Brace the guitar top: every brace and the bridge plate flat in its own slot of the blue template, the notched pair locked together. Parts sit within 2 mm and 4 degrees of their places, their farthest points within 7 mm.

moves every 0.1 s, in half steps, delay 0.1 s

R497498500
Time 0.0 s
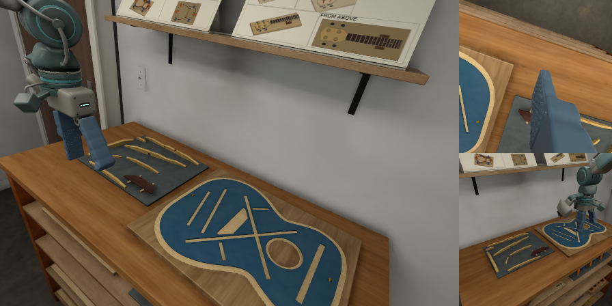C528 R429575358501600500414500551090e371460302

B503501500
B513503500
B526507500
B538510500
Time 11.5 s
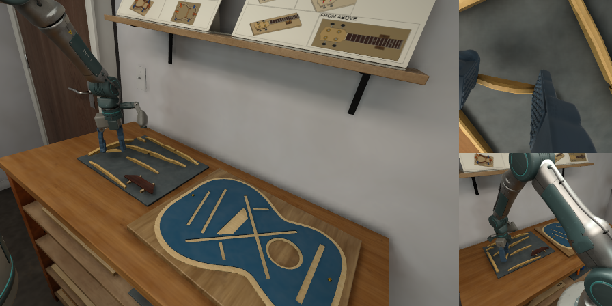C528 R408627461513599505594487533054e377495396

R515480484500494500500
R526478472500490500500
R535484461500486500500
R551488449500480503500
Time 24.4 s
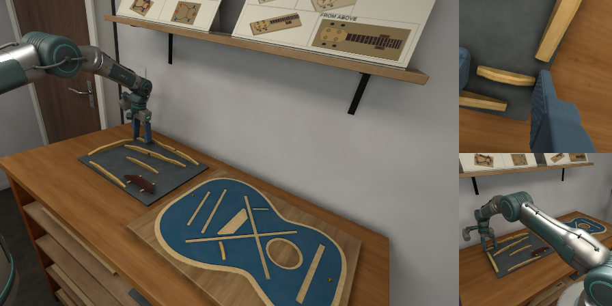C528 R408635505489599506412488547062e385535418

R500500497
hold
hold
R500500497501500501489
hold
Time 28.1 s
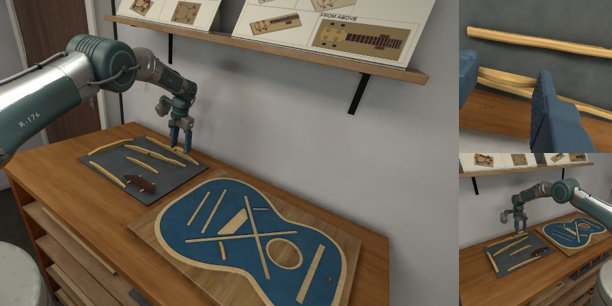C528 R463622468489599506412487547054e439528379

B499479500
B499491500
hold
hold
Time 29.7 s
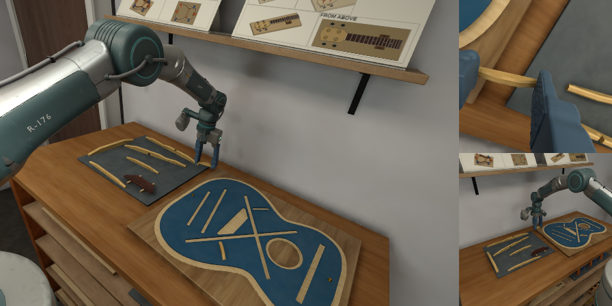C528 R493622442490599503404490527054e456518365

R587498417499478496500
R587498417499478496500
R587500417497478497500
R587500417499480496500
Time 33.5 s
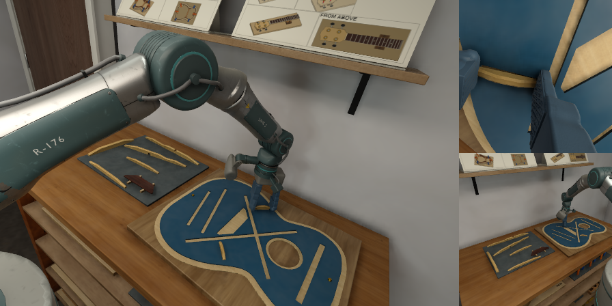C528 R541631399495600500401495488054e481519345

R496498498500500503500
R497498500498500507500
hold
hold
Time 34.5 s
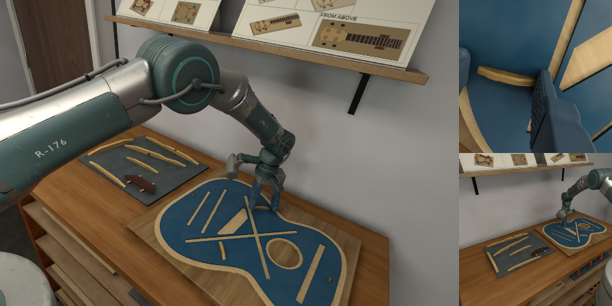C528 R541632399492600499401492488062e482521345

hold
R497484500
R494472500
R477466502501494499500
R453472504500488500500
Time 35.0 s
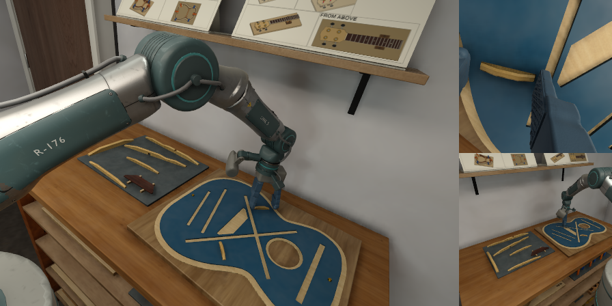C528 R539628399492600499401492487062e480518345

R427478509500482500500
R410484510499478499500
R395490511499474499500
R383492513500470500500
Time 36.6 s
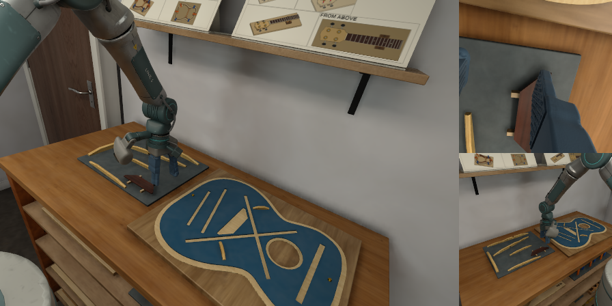C528 R453625410497600495439495421062e434490352

R447508504500486500500
R460510503501490501500
R476512500501494501500
R490510498
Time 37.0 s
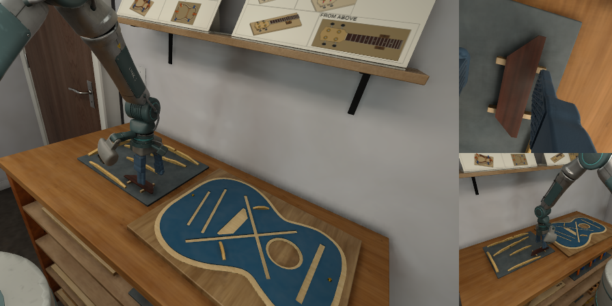C528 R444627412498600495445495417062e430491354

R497506497
hold
hold
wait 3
R506498498
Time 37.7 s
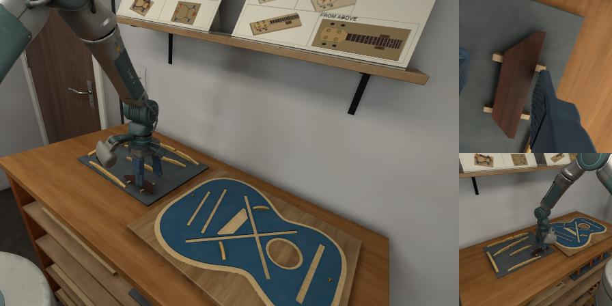C528 R444629411498600495445495417062e430491355

hold
hold
hold
R497502497500498500481
R497506497
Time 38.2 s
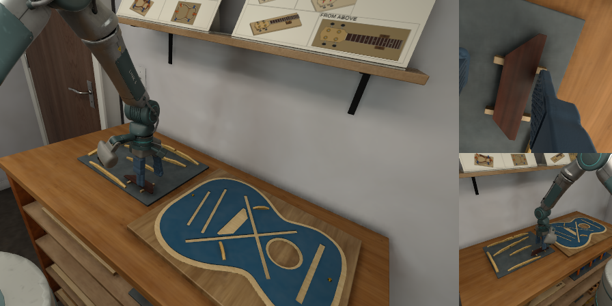C528 R444629411498600495445495417062e430492355

R499508499
R499508499
R500512497
R499514496
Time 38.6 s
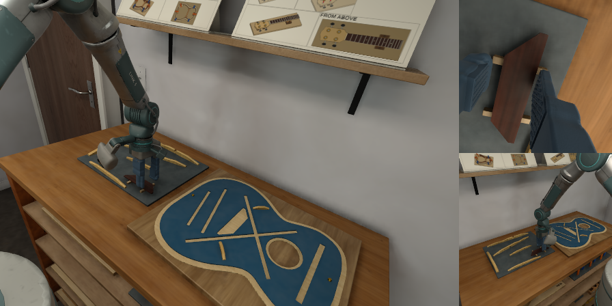C528 R444631412498600495446495416043e430493357

R500514497
R500508497
R500504497
hold
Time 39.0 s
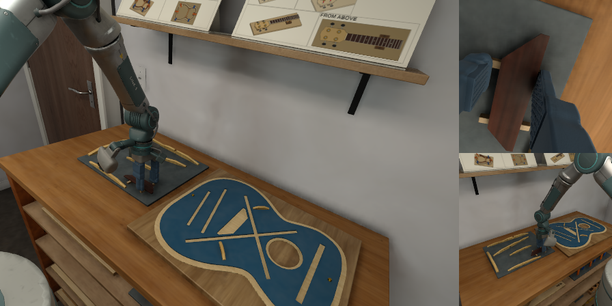C528 R444634411498600495446495416043e430494358

hold
R500500497499500501488
hold
hold
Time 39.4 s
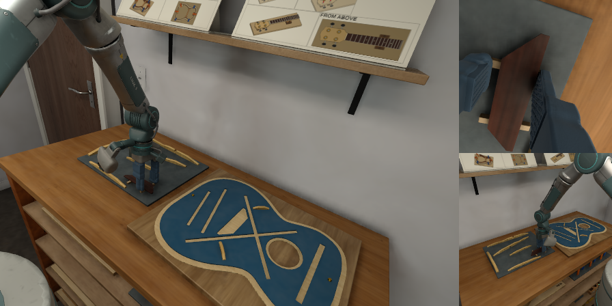C528 R444634411497600495446494416043e430494358

hold
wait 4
R500488497
R500474497
R500460497
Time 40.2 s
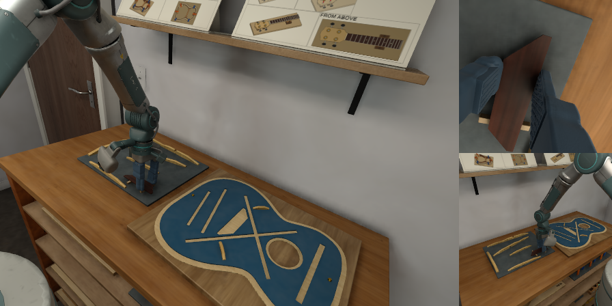C528 R444633411497600494446494416034e431494358

R500460497
R500472497
hold
hold
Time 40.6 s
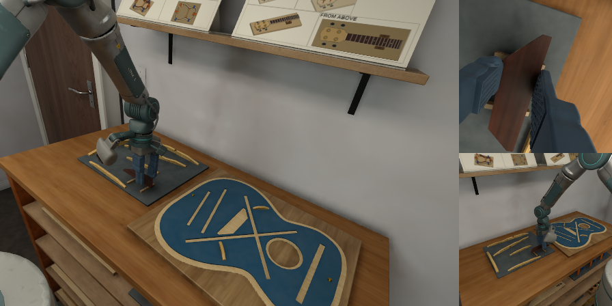C528 R444627411497600495446494416034e430491354

hold
hold
R507492493501504499500
R515486490501510499500
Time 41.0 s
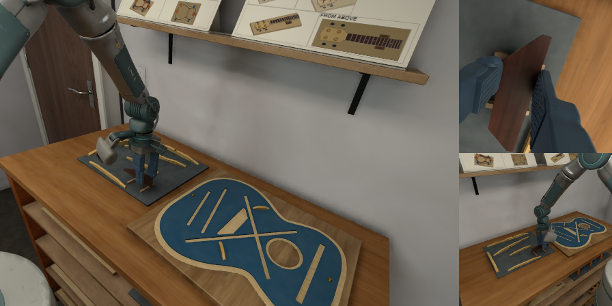C528 R444627411497600494446494416034e430491354

R523484487500514500500
R531486486500518500500
R542490481500524500500
R548492476500530500500
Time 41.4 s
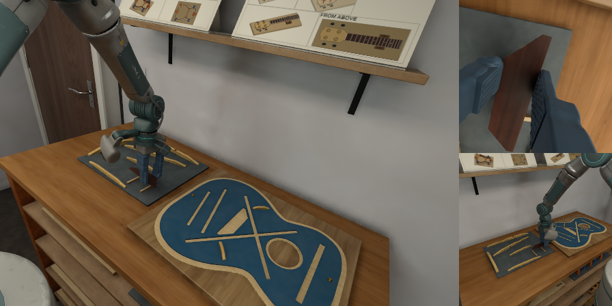C528 R449624409497600495437494423034e432489352

R557492471499536499500
R561494470499538499500
R564496467499540499500
R564496467499540499500
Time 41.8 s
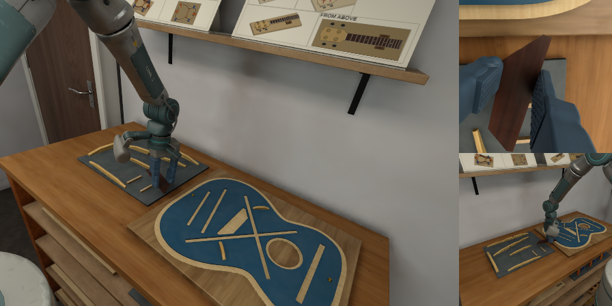C528 R462623403496600495417494444034e439488348

R564496467499540499500
R564498470499540499500
R564498470499540499500
R564498470497540500500
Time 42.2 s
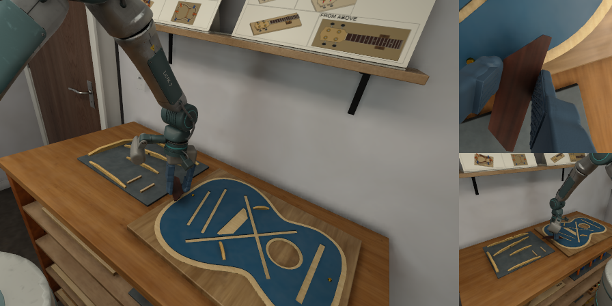C528 R476623397495600496405494470034e446488344

R564498467499540499500
R566498468499540499500
R563498468499540499500
R563498471500540500500
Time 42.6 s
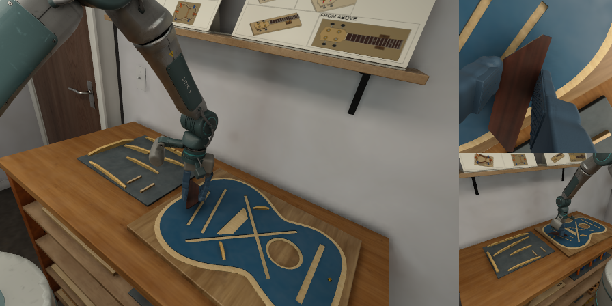C528 R489623391494600496400494498034e454489341

R564498470500538500500
R564496470499538499500
R563498468497540500500
R561500470497540500500
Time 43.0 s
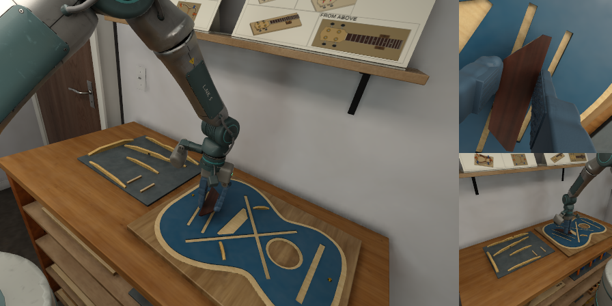C528 R501623386493600498403493522034e459491338

R558504472500538500500
R552504475499534499500
R544506480499528499500
R535506482499522499500
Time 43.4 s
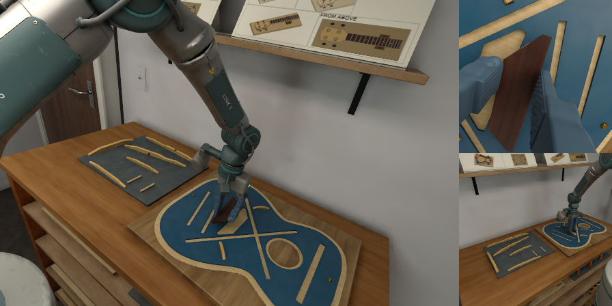C528 R514625380491600499413493548034e467494335

R528510486500518500500
R518514490500512500500
R507516493
R501512499500502497500
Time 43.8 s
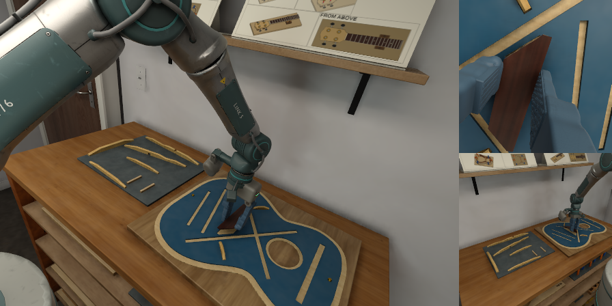C528 R518628378491600499418493556034e471497334

hold
hold
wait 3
R494498500
hold
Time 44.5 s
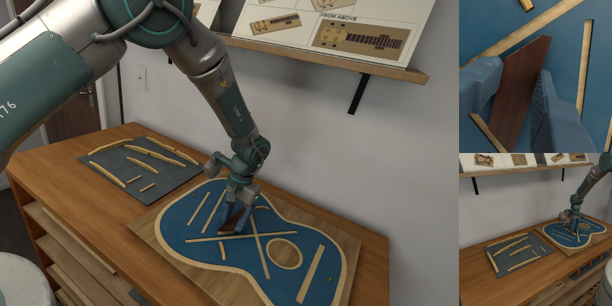C528 R518629378492600500418494556034e471497335

R494498500
hold
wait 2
R499502501
R501506501
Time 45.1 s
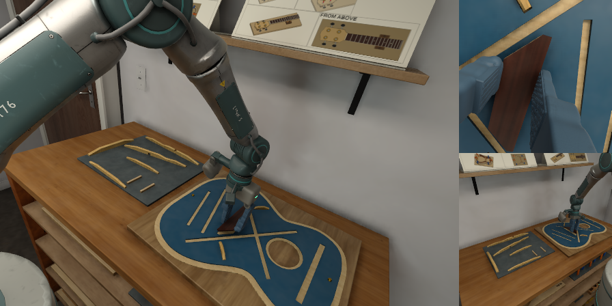C528 R518629378492600500418494556034e471497335

R500508500
R497504500
hold
R497498500
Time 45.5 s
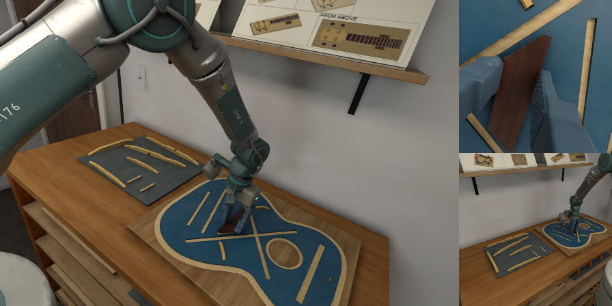C528 R518631378492600499418494556034e472499336

hold
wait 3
R499496501
R500498503501500501500
R498500504504500502500
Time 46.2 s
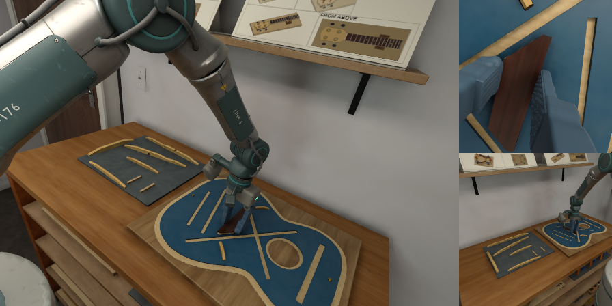C528 R518631378492600500418493556034e472499336

R497502500
R496500498503500497500
hold
R497498500501500499500
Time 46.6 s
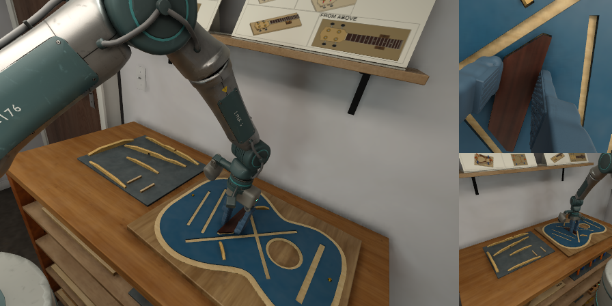C528 R518631379491600502418492556034e472499335

hold
hold
hold
R497498500500500500509
hold
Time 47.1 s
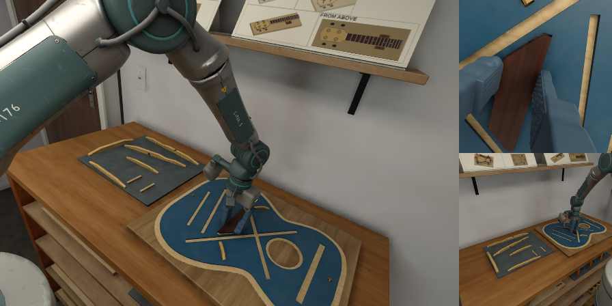C528 R518632379492600502418492556034e472499335

hold
hold
hold
hold
R496484498
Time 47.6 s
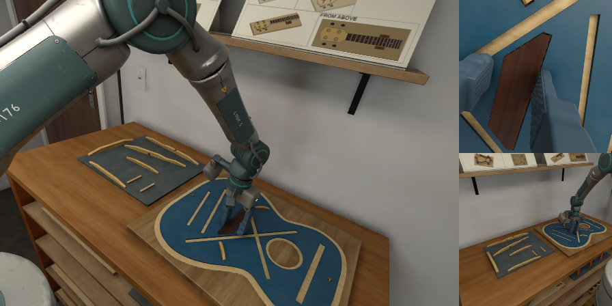C528 R518632379492600502418492556043e472499335

R494472500
R484462509
R470464521
R451468538501500501500
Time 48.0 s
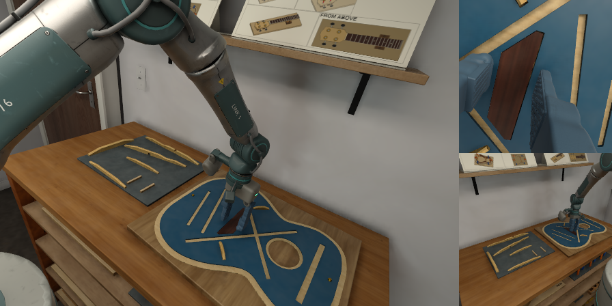C528 R516626381492600502418492556043e469495334

R433478549
R419486559503500503500
R410490567
R407494570503500503500
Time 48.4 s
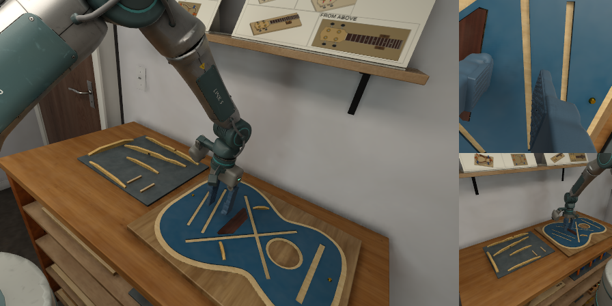C528 R501623392490599503418490556043e461492339

R405496571503498503500
R407498570504498504500
R405498571504500504500
R407498570504500504500
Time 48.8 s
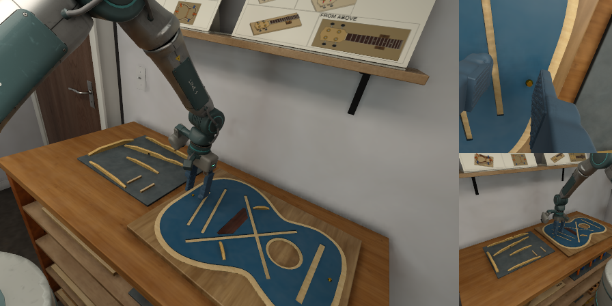C528 R482623407488599505418488555043e452492346

R407496570
R407496570505500503500
R407498570
R407498570504500504500
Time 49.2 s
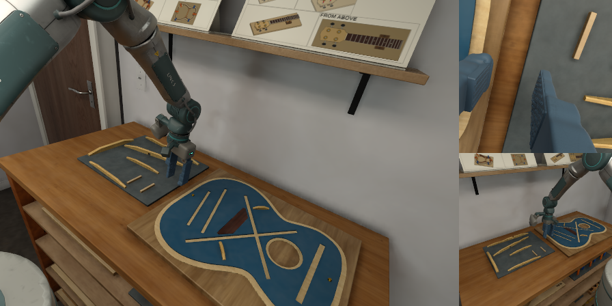C528 R463622421487599507418485555043e442494353

R407498570
R408498568504500504500
R408498568
R408496568505500503500
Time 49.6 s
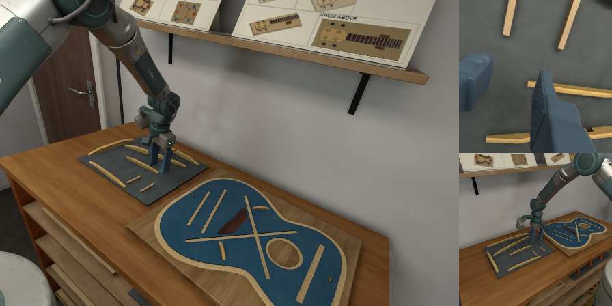C528 R446623434485599508418483555043e436497358

R407496570504498504500
R408498568504498504500
R410498570504500504500
R410498570
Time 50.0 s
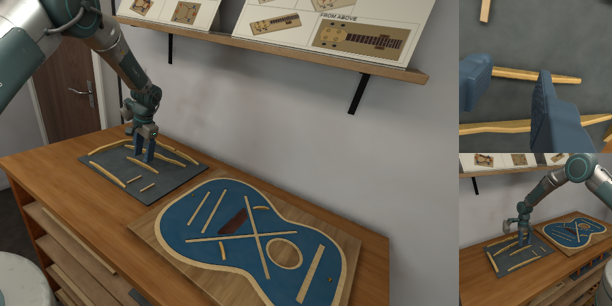C528 R427623449483598510418480554043e427502365

R408496568505500503500
R408498568
R410496567504500504500
R417498563504500504500
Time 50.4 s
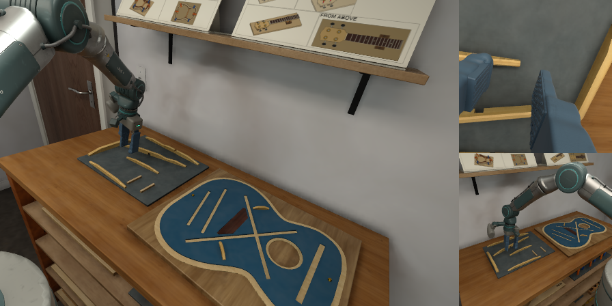C528 R406623465481598511419478554043e415513374

R426500558
R436502549505498503500
R445506538
R459508529503500503500
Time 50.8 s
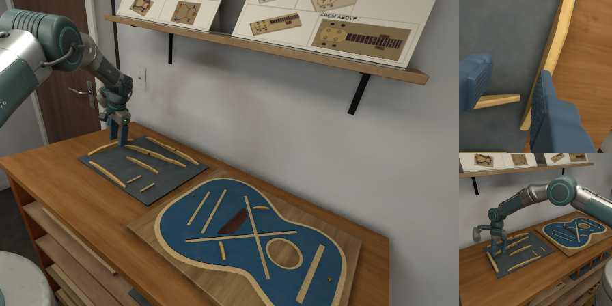C528 R392624476479597513418476552043e409523379

R470510521
R484510512
R494508502
R500504497
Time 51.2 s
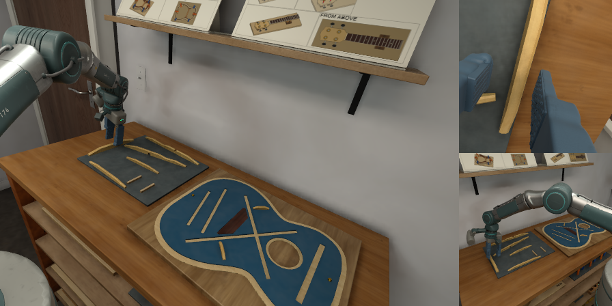C528 R388626479479597513419475553043e407529381

hold
hold
R500496497
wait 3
R503496495
hold
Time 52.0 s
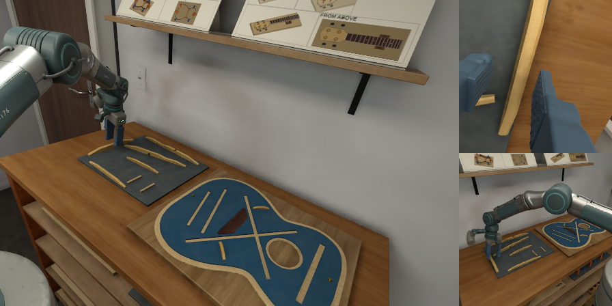C528 R388627479479597514419475553043e407529381

R503496495
hold
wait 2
R502500496500500500476
R502504496
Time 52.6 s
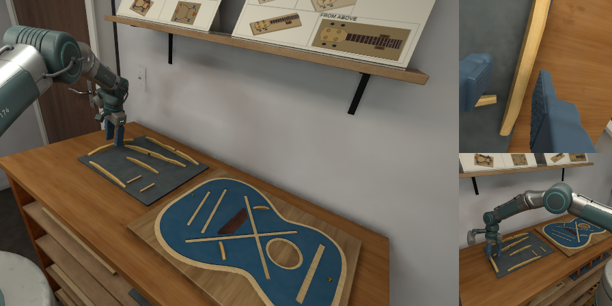C528 R388627479479597514419475553043e407529381

R503506497
R501506499
R500516497503500500500
R497526497
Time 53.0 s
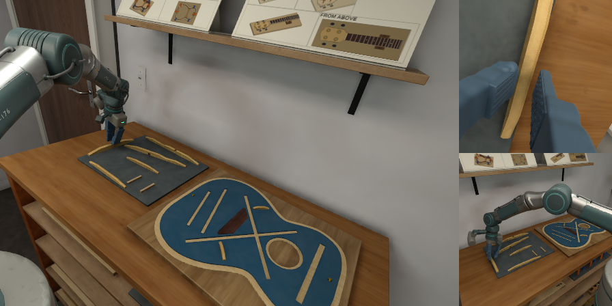C528 R389628479479597513419475553019e407530381

R499526496
R500518497500500500500
R500506497
hold
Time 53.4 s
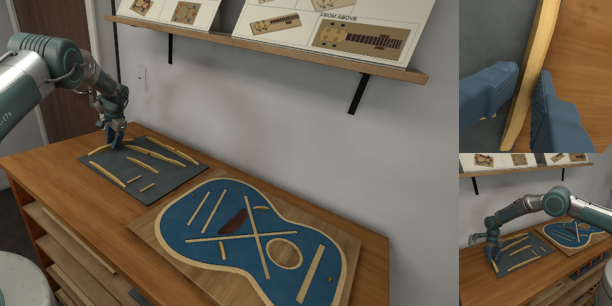C528 R388634479479597514419474552019e407533382

hold
hold
R500496497500500500492
hold
hold
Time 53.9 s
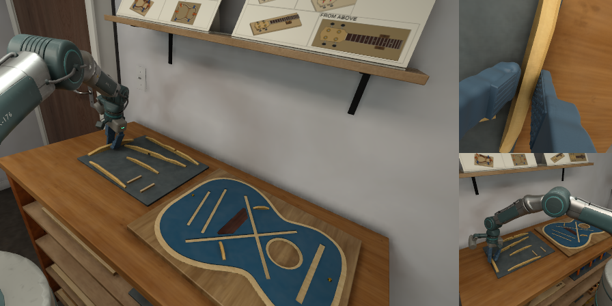C528 R388634479479597514419474553013e407533382

hold
R502496496
R502496496500500500497
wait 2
R500486497
R500472497
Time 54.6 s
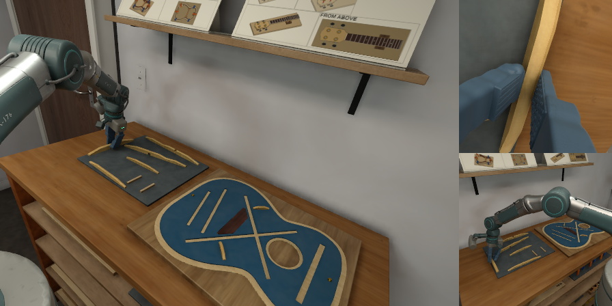C528 R388634479479597514419475553013e407533382

R500460497
R502460496
R502474496
hold
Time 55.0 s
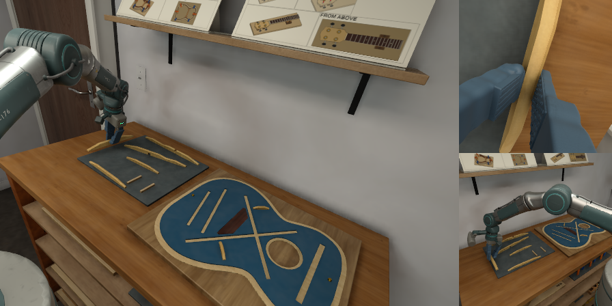C528 R388627479479597514419475553013e407529381

hold
hold
hold
R506486492
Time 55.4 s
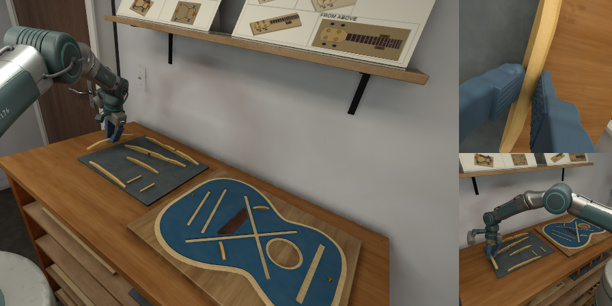C528 R388627479479597514419475553013e407529381

R515476487
R530472476
R542480466
R556484455
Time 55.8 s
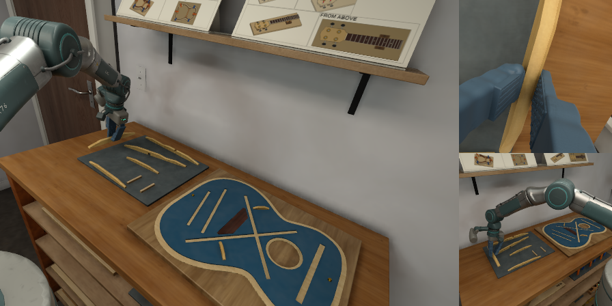C528 R392623476479597514419474553013e408525380

R570486449
R584490438
R592494432499502501500
R596496428
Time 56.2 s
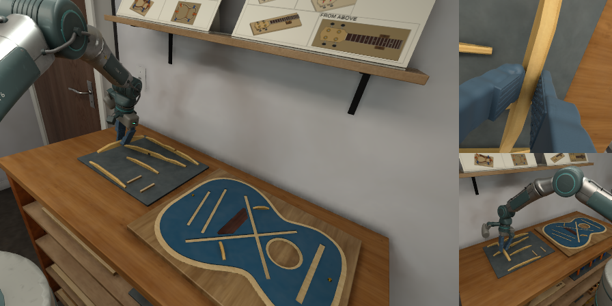C528 R409622464478597514419474553013e418511372

R595496429
R595496429
R595496429
R596496428499500501500
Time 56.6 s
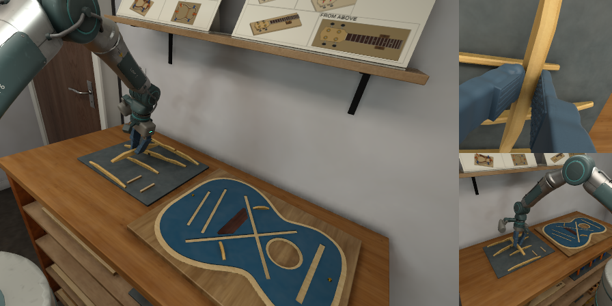C528 R429622450478596514420474553013e428503365

R596496428
R595498429
R595498429
R595496429
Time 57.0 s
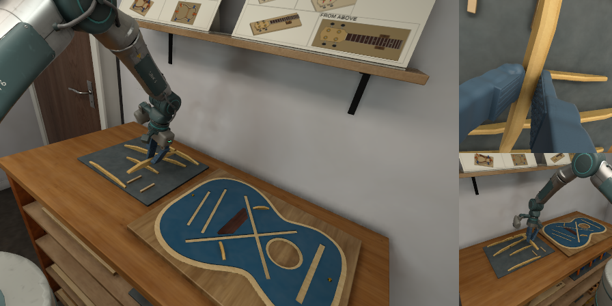C528 R446622438477596514420473553013e436499360

R596496428
R595498429499502501500
R596498431
R596498431
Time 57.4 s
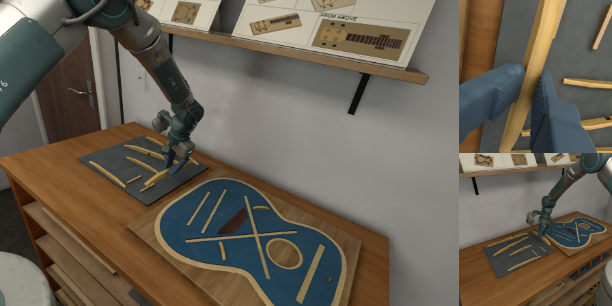C528 R468622422476596514421472554013e449496351

R595498429
R593498430
R593498430
R595498432
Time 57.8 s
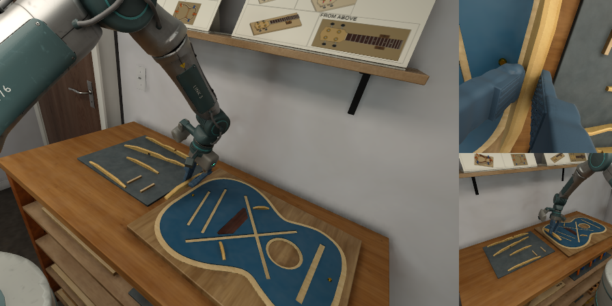C528 R488622408476596514420472554013e459495344

R593498430
R593498430499500501500
R593496430
R595496432
